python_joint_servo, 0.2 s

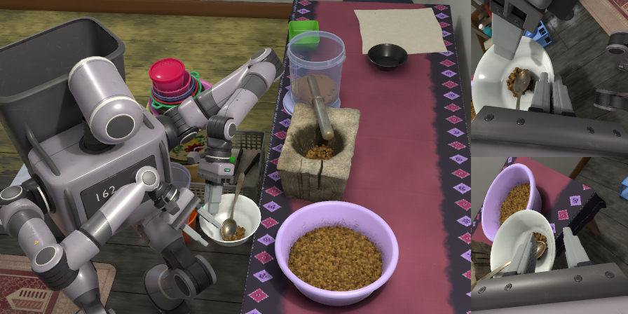R joints 100 7 -75 109 -121 84 102, 424 92 180, 64 40 -66, 15 -90 -41, 44. L joints -28 118 56 137 -67 51 -22, 348 150 167, 39 -49 -78, -91 -9 -40, 8. Torso joints 117. Camera 1407 -470 1492, -61 40 -68, 59 80 -5
right.servo_j([1.750, 0.124, -1.317, 1.896, -2.114, 1.472, 1.783])
right.gripper.move(0.044)
left.servo_j([-0.483, 2.051, 0.973, 2.385, -1.163, 0.882, -0.388])
left.gripper.move(0.008)
torso.move(0.117)

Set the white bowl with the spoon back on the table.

right.servo_j([1.815, 0.151, -1.232, 1.960, -2.018, 1.556, 1.803])
left.servo_j([-0.477, 2.046, 0.972, 2.385, -1.170, 0.884, -0.386])
left.gripper.move(0.000)
